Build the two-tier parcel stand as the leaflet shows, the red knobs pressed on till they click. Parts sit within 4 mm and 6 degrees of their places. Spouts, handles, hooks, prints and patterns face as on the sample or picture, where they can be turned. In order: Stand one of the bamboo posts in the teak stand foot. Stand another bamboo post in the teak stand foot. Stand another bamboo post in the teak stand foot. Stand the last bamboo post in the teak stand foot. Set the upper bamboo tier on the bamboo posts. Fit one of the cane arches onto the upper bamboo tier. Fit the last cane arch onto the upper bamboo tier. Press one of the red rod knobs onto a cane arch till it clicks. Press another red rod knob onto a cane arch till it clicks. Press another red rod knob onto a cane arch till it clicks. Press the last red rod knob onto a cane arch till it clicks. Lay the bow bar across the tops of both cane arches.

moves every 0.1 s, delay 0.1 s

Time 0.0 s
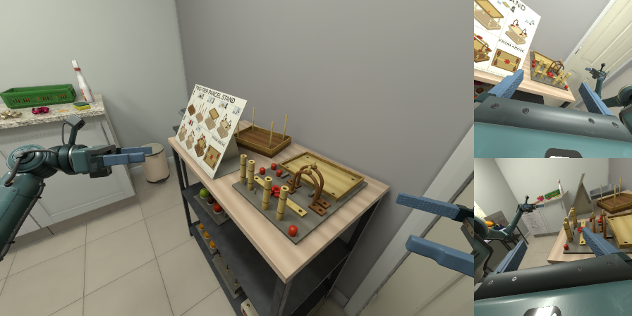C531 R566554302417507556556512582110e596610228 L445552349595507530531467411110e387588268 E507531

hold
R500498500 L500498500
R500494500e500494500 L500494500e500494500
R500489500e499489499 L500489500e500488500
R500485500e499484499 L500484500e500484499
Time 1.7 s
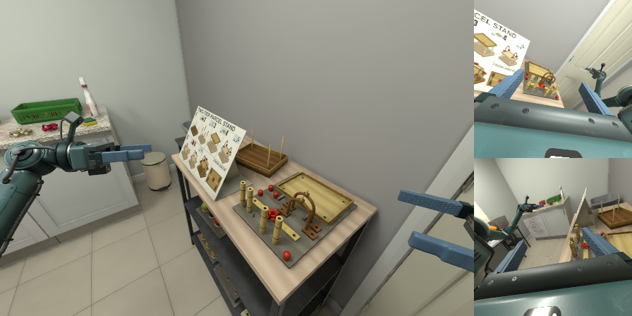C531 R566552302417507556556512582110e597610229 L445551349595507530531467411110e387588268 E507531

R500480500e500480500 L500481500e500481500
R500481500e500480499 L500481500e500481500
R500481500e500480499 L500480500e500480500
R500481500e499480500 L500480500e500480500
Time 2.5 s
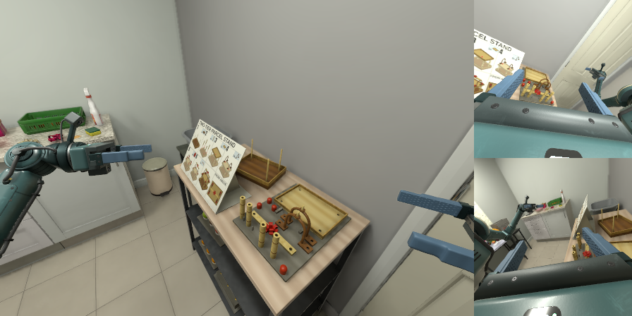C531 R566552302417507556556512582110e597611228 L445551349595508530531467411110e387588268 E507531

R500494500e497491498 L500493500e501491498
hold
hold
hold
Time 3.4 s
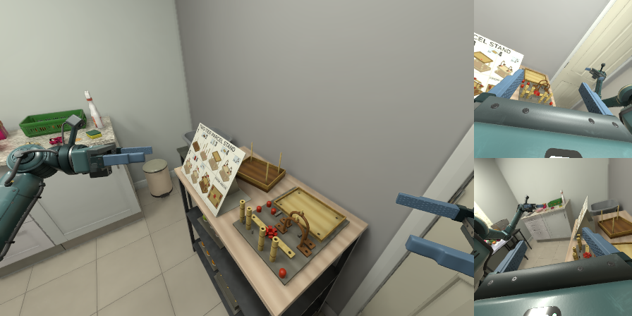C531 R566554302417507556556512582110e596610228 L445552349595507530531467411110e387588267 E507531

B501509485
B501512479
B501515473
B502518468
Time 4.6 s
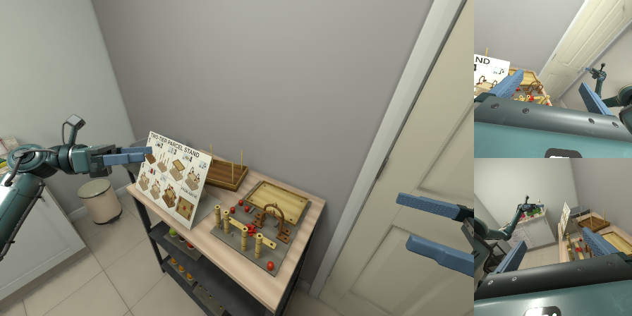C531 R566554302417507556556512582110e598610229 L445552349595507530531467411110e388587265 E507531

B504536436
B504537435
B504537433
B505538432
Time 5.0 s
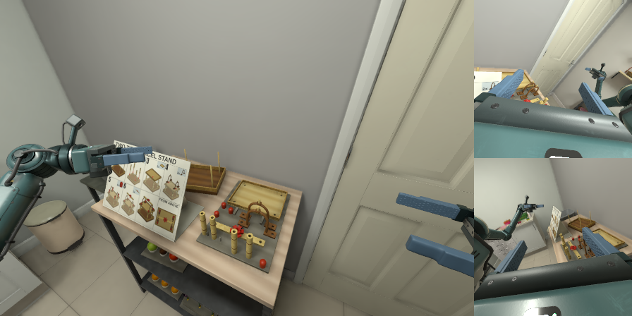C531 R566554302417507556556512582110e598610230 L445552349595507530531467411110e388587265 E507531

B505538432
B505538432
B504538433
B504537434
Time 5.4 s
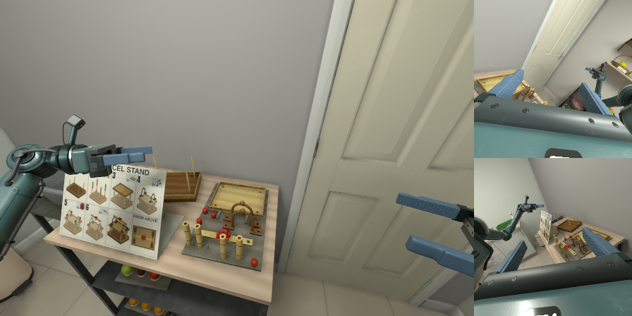C531 R566554302417507556556512582110e598610230 L445552349595507530531467411110e388587264 E507531

B504536436
B504535437
B504534440
B504533443
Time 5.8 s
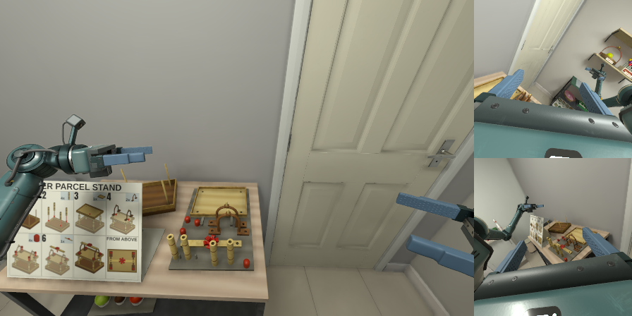C531 R566554302417507556556512582110e598610230 L445552349595507530531467411110e388587265 E507531

B504531446
B503528449
B502526453
B502524457
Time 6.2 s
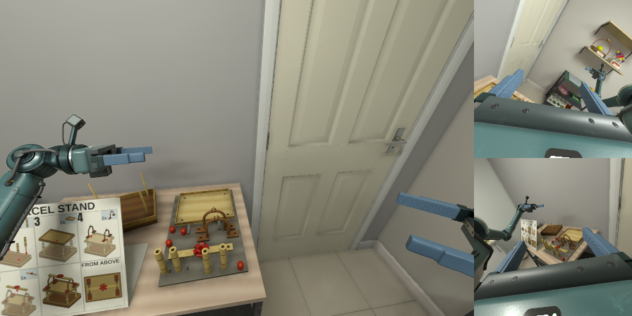C531 R566554302417507556556512582110e598610229 L445552349595507530531467411110e388587265 E507531

B502521462
B502519467
B502516472
B501513477
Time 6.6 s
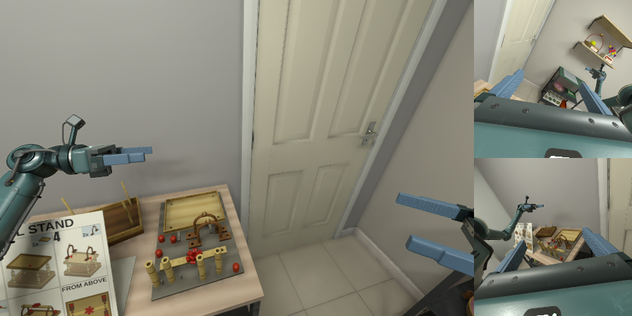C531 R566554302417507556556512582110e597610228 L445552349595507530531467411110e387587266 E507531

B500510483
B500507488
B500503493
hold
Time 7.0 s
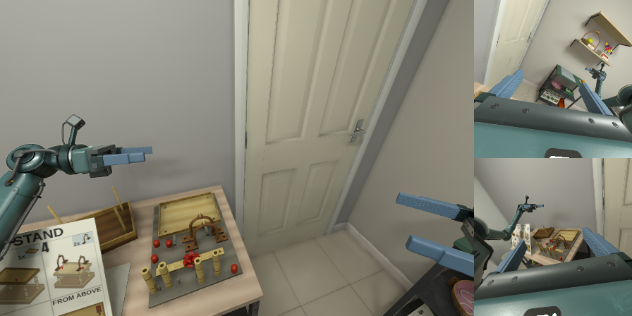C531 R566554302417507556556512582110e596610228 L445552349595507530531467411110e387587267 E507531

hold
hold
hold
hold
hold
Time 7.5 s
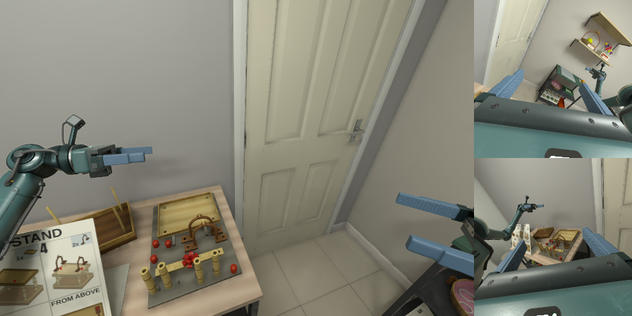C531 R566554302417507556556512582110e596610228 L445552349595507530531467411110e387588268 E507531

E507502
E530510
E560521
E585530
E591533
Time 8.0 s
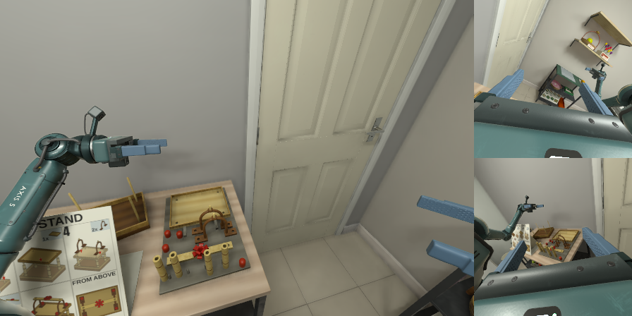C533 R573553294424507564565512575110e595609218 L458552354598507520521467408110e392587280 E514533

E575527
hold
hold
hold
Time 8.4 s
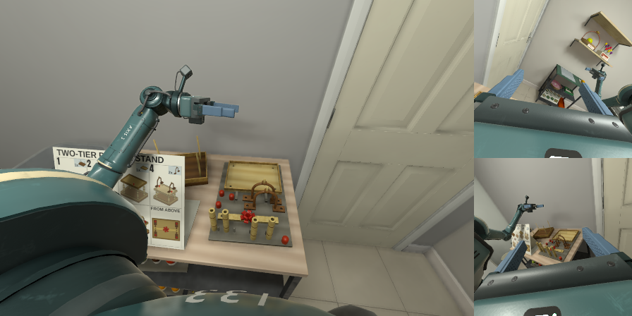C540 R591551268449507586586512550110e586607188 L502549362599507486490467406110e415584314 E533540

hold
hold
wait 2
L500504498500499503460
L500509495500498506460
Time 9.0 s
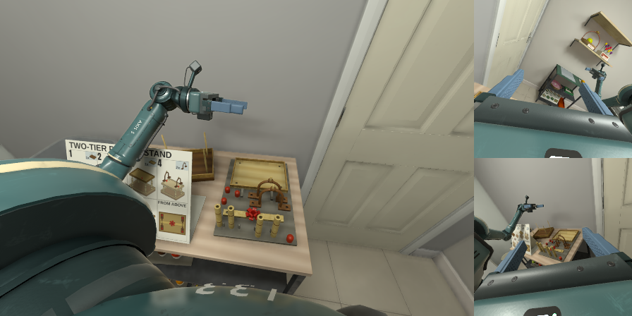C540 R592550266451507587587512548110e585607186 L505549362598507484487467407110e417584316 E534540

L499514491500497510460
L499519489500496514460
L498522487499495517460
L498524486499494518460
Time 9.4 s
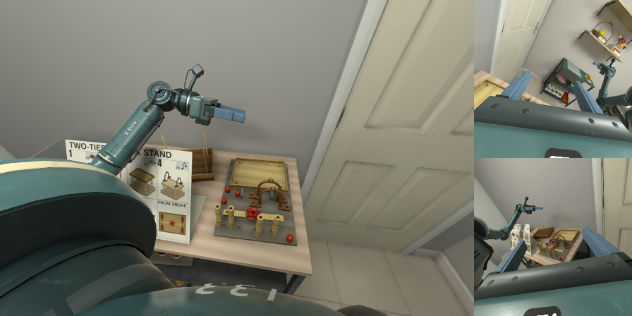C540 R592550266451507587587512548110e585607186 L505555359597522489497466406081e411581314 E534540

L498524485500494518463
L497523485500495518500
L497523485499495518500
L497524486499495518500
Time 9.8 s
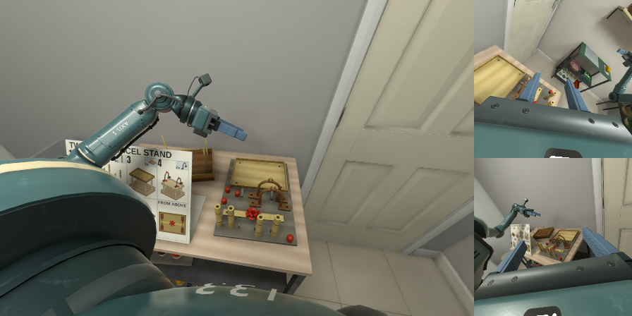C540 R592550266451507587587512548110e585607186 L504566352588548497515466407045e402571312 E534540

L497524485499495518500
L497523485499495518500
L496523485500495518500e500480509
L495523485500494518500e507495510
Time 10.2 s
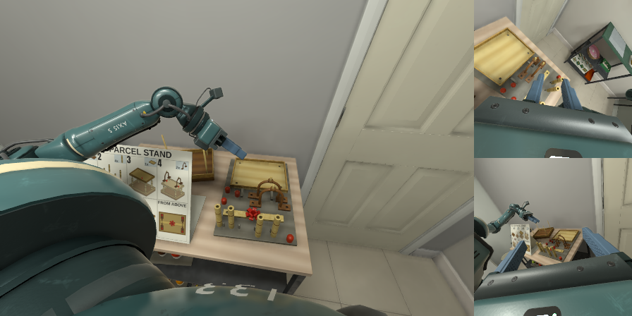C540 R592550266451507587587512548110e585607186 L503576346571570503531471409035e398559314 E534540

L496522485499494518500
L496522485499495518500
L496522484499495518500
L495522484499494518500
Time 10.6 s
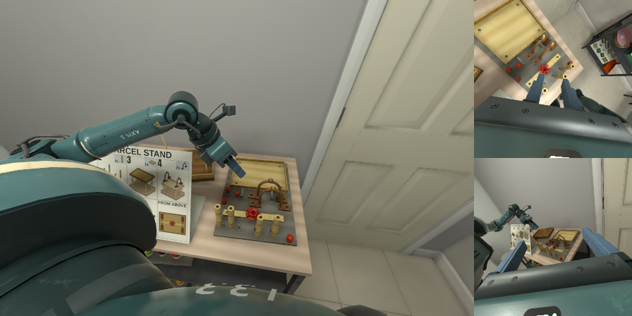C540 R592551266452507587587512548110e585607186 L501587339549587508546482413035e404561320 E534540

L495520486499494518500
L496518488500495517500
L497518490500496514500
L498518492499497510500e514507506
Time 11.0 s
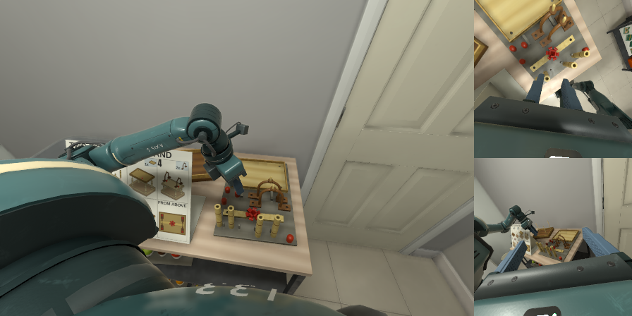C540 R592551266452507587587512548110e585607186 L499596333523597510557495418035e416569326 E534540

L499519495e503499502
L501518498500500501500e498500499
L501511499e498501498
hold
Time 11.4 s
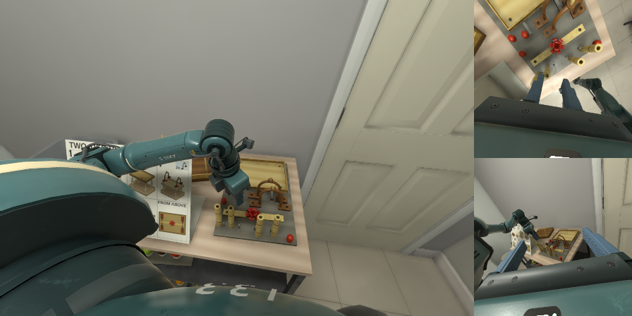C540 R592550266451507587587512548110e585607186 L498603331514598510559500420035e419571327 E534540

hold
hold
hold
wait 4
L496505500
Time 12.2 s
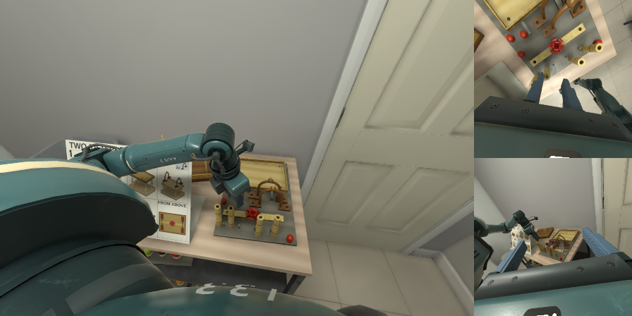C540 R592551266451507587587512548110e585607186 L499604331514598510559500419035e418571327 E534540

L493511500500499501500
L491519501500498501500
L490527502500498501500
L493531502
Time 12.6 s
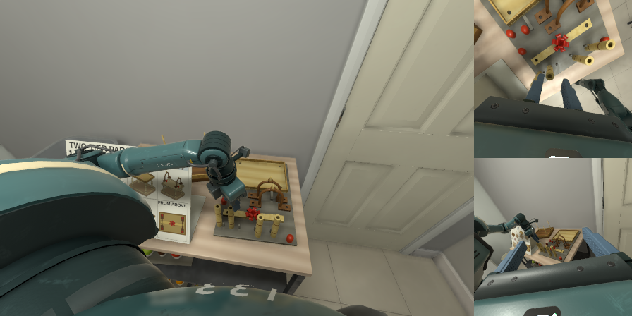C540 R592551266451507587587512548110e585607186 L495611331513599511561501421035e415571325 E534540

L499531503
L501526503
L502519502
L502513501
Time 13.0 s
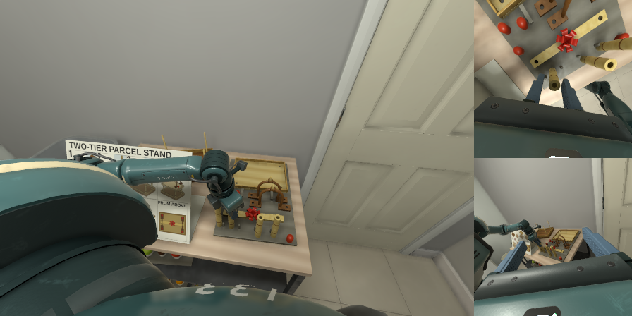C540 R592551266451507587587512548110e585607186 L495623332512599510561501421035e413573322 E534540

L502510500
L501505500
hold
hold
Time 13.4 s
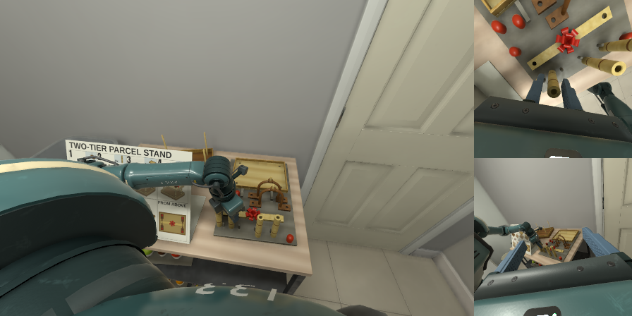C540 R592550266451507587587512548110e585607186 L495627333513599510561501421035e414575321 E534540

L500500500500500501465
hold
hold
hold
hold
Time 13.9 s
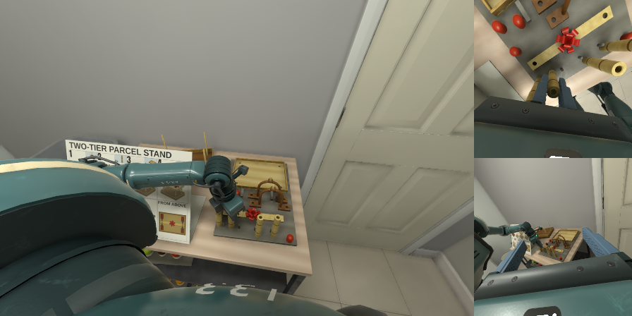C540 R592551266451507587587512548110e585607186 L495627333512599510561501421019e414575321 E534540

hold
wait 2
L500493500
L500485501
L500475502
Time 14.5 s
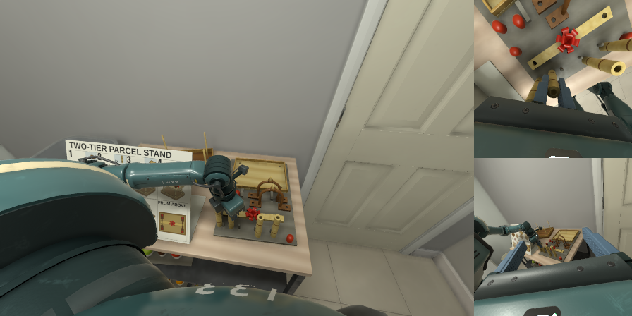C540 R592550266451507587587512548110e585607186 L495626333512599510561501421018e414575321 E534540

L499469505500499500500
L499467518500496500500
L499469532500493500500
L499473541500491500500
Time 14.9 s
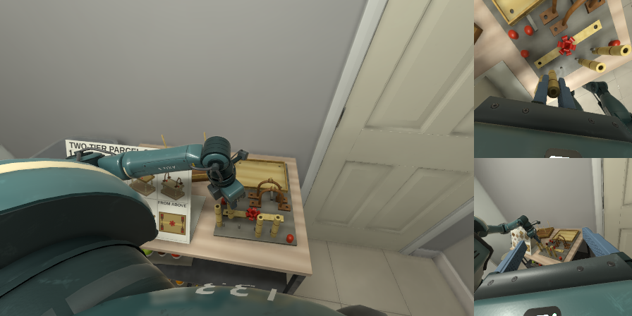C540 R592550266451507587587512548110e585607186 L495613336512599511563501422018e415571325 E534540

L499477545500491500500
L496477547500490500500
L492477546501490500500
L487476544501490500500
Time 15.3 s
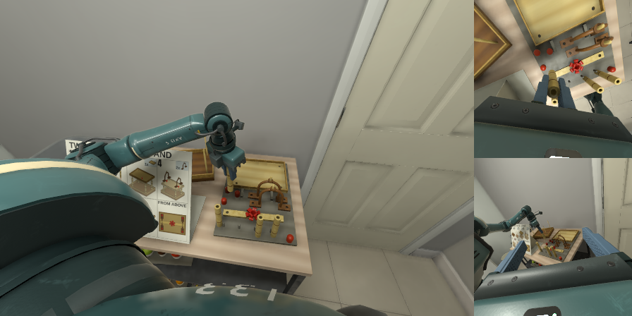C540 R592551266452507587587512548110e585607186 L494602356510599512574501432018e419567329 E534540

L481476542501490500500
L474476539501490500500
L470477536501490500500
L466477533500490500500
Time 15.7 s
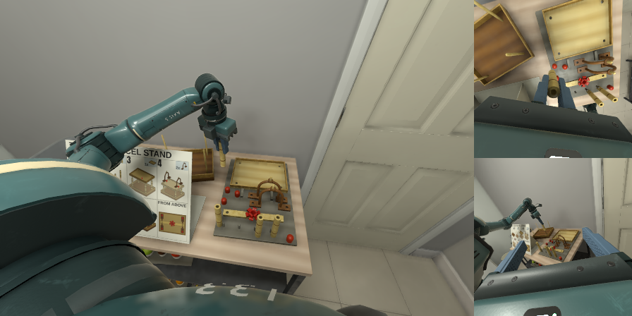C540 R592551266451507587587512548110e585607186 L485591374508599514583501444018e420562331 E534540

L465478531500490500500
L468483527501491501500
L474490522501493501500
L483502514500496500500
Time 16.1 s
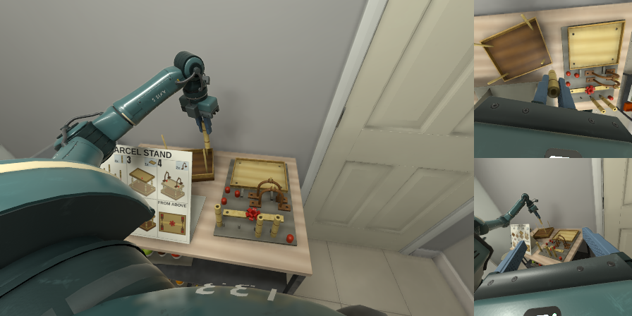C540 R592550266451507587587512548110e585607186 L471582388506599515590501457018e417557332 E534540

L492510506
L497509502
hold
hold
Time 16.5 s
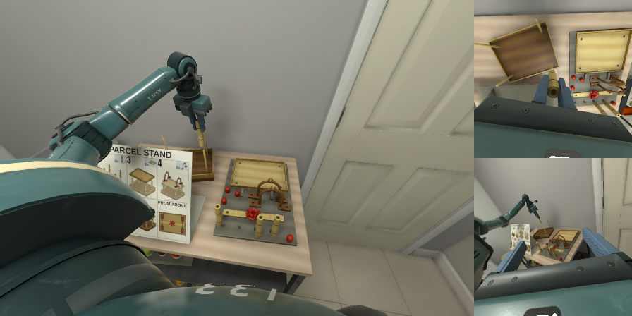C540 R592550266451507587587512548110e585607186 L466584392506599515592501461018e416556331 E534540

hold
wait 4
L501500500e496491500
Le494485500
Le494487499
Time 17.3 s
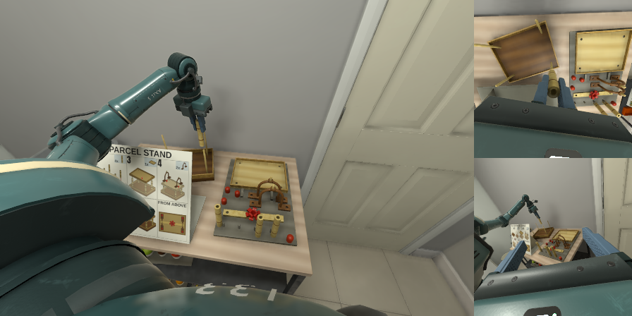C540 R592550266451507587587512548110e585607186 L466584392505599515592501460018e415555331 E534540

Le495488499
Le495487499
L500499500e496489499
Le497492499
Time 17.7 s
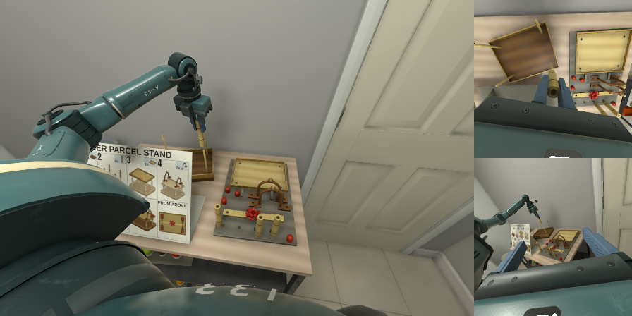C540 R592550266451507587587512548110e585607186 L466584392506599515592501460018e413549331 E534540

hold
hold
hold
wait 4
L501507503
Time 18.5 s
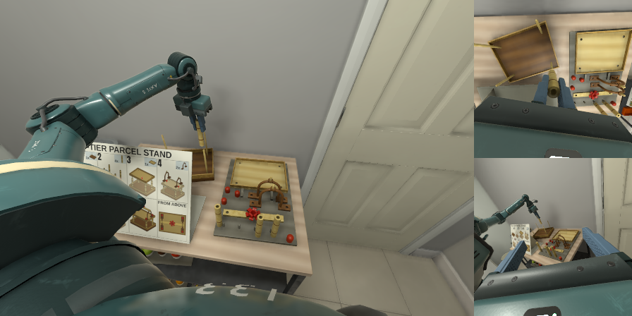C540 R592550266451507587587512548110e585607186 L466584392506599515592501461018e412547331 E534540

L501513505
L501514505
L500512504500499500500
L500510502
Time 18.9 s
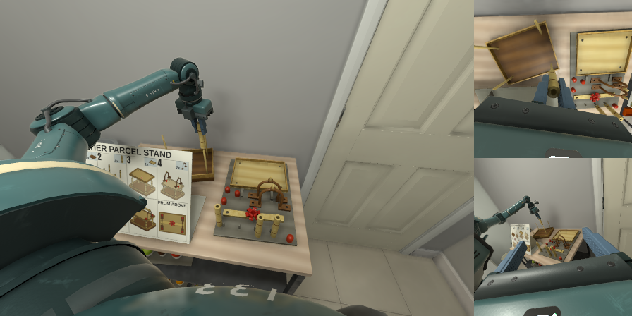C540 R592550266451507587587512548110e585607186 L466588393506599515592501461018e413548331 E534540

L500509500
L500511500
L500515500
L500521500
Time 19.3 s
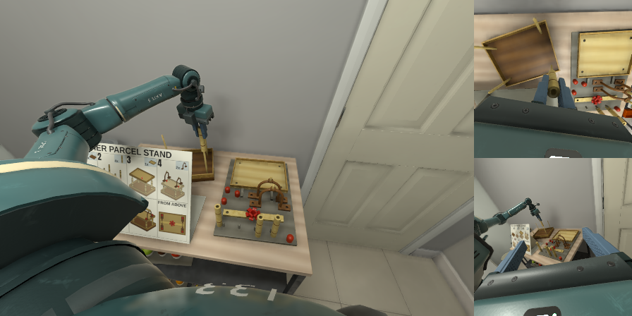C540 R592550266451507587587512548110e585607186 L466593394505599515592501461018e413549331 E534540

L499526500
L499530500
L499533500
L499535500
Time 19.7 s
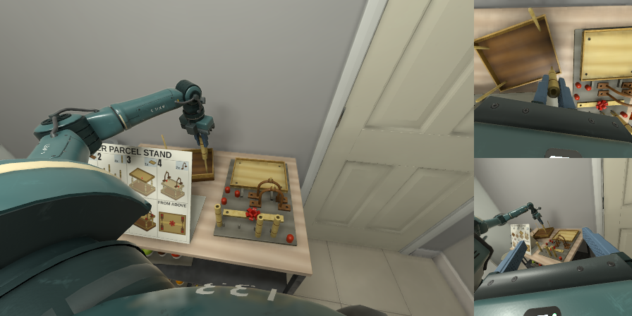C540 R592550266451507587587512548110e585607186 L466604394506599515592501461018e413552330 E534540

L499534500
L499530500
L499524500
L499517500
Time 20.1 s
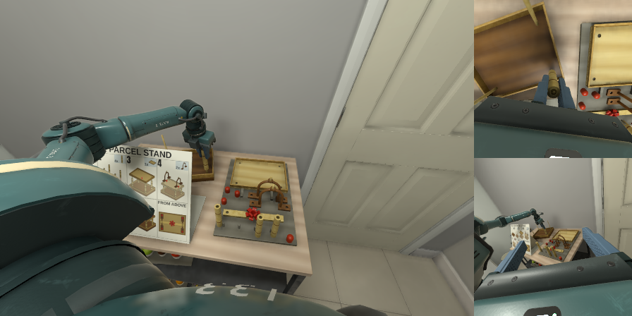C540 R592550266451507587587512548110e585607186 L466618394506599515592500461018e414556330 E534540

L499512500
L499506501
hold
hold
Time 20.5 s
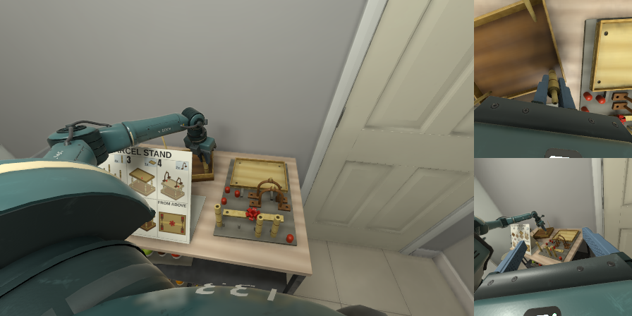C540 R592550266451507587587512548110e585607186 L466624394506599515592501461018e414558330 E534540

hold
L499501500500500501513
hold
hold
hold
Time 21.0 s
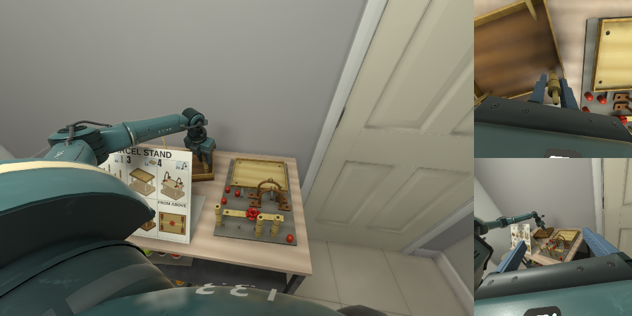C540 R592550266451507587587512548110e585607186 L466624394505599515592501461030e415558330 E534540

L501495500
L500488499
L499476497
L498464495
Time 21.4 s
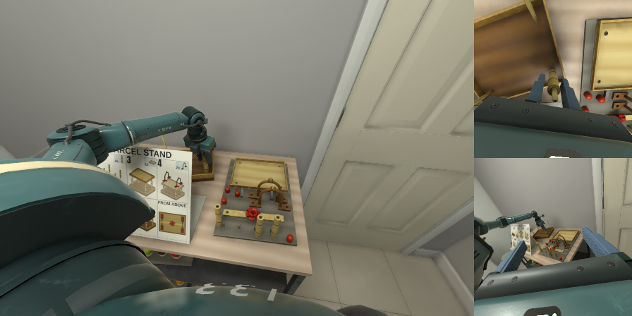C540 R592550266451507587587512548110e585607186 L466622394505599515592501461031e414557330 E534540

L502458490500501499503
L510457483501503499500
L518463475502505499500
L526471468502507498500
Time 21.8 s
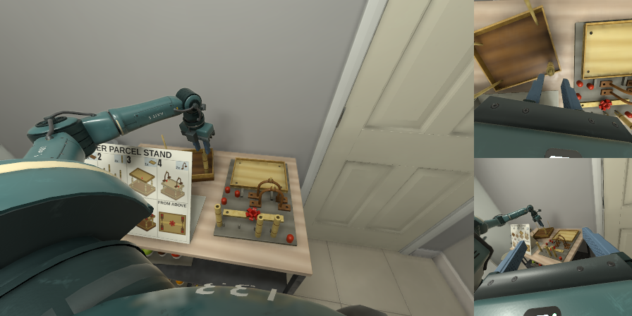C540 R592550266451507587587512548110e585607186 L467604389506599516591501459034e410552328 E534540

L531479463502508498500
L532483461502508498500
L533487461502508498500
L534491460502508497500
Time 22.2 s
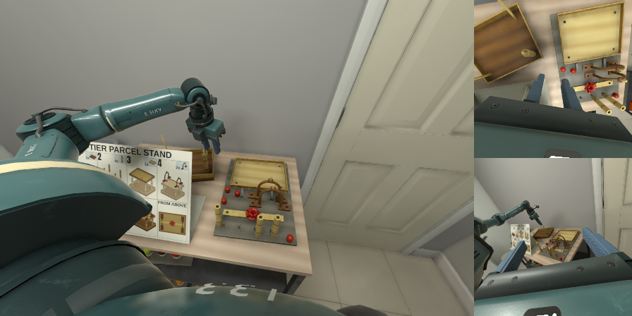C540 R592550266451507587587512548110e585607186 L480594373510598519586501449034e409550328 E534540

L535495459502508497500
L535498459502508498500e516505510
L535501460502508498500
L534505459502508498500
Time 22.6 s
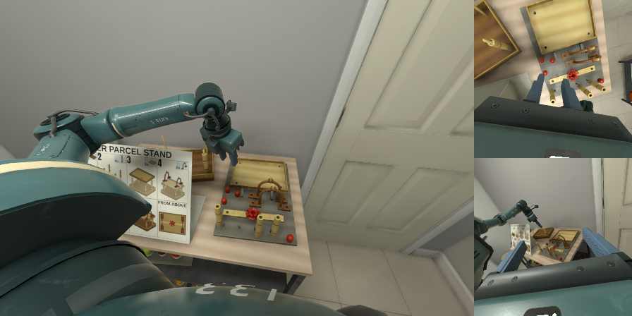C540 R592550266451507587587512548110e585607186 L495591355516596521579500439034e414552331 E534540

L533509460503508498500
L533513461503508497500
L533518461502508498500
L531522462502508498500
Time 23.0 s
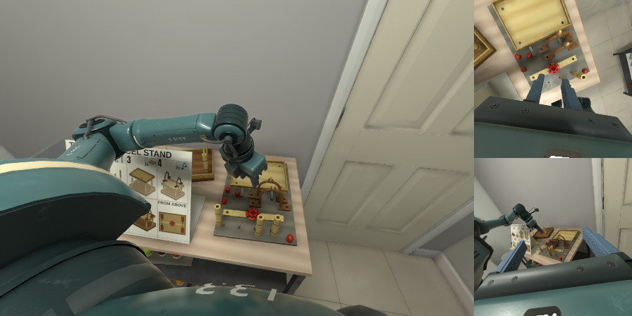C540 R592550266451507587587512548110e585607186 L510595338522595524571501430034e426558336 E534540

L528523467502507498500
L524523475502506498500
L518521484501505499500
L511519494500502499500
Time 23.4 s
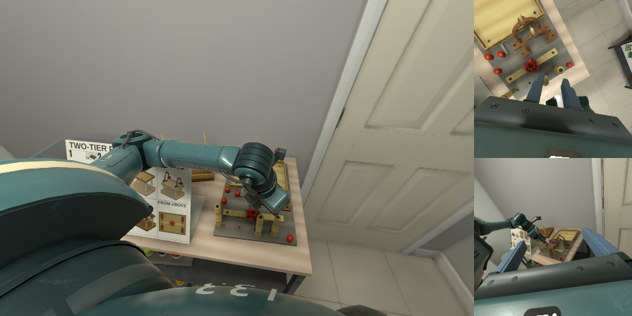C540 R592550266451507587587512548110e585607186 L523605324527593524563502423034e440568337 E534540

L506513500
L502506501
hold
hold
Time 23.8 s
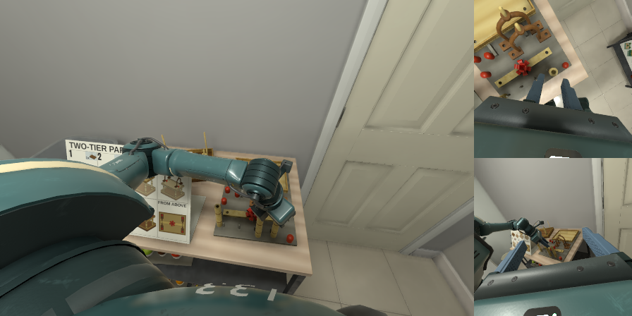C540 R592550266451507587587512548110e585607186 L527610322528593524562501421034e442571336 E534540

hold
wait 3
L502506501
L504513503e502501500
L506521505
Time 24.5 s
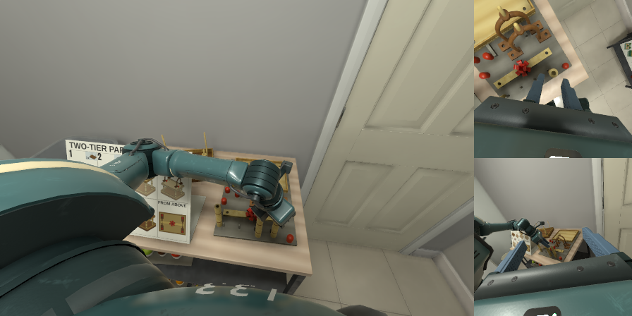C540 R592550266451507587587512548110e585607186 L527612323528593524562501421034e442572336 E534540

L508525507500501500500
L508524505
L506519504
L504514503
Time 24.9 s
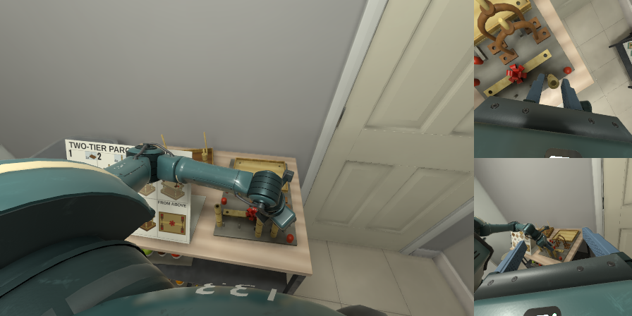C540 R592550266451507587587512548110e585607186 L530622325528593523561501421034e443574335 E534540

L503510502
L501505501
hold
hold
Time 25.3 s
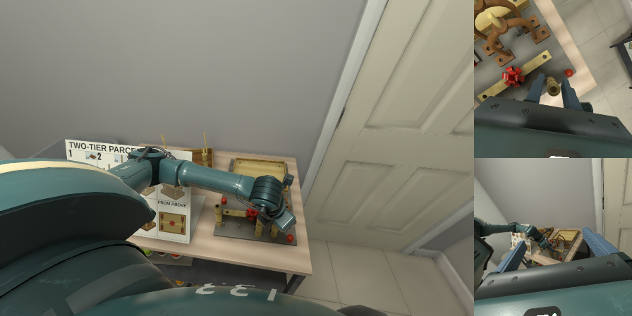C540 R592550266451507587587512548110e585607186 L531626326528593523561501421034e444576334 E534540

L500500500500500500466
hold
hold
hold
hold
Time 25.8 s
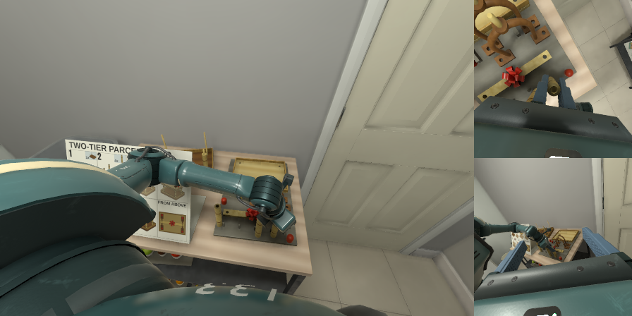C540 R592550266451507587587512548110e585607186 L531626326528593523561501421019e444576334 E534540

hold
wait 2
L500493501
L500485501
L499475501
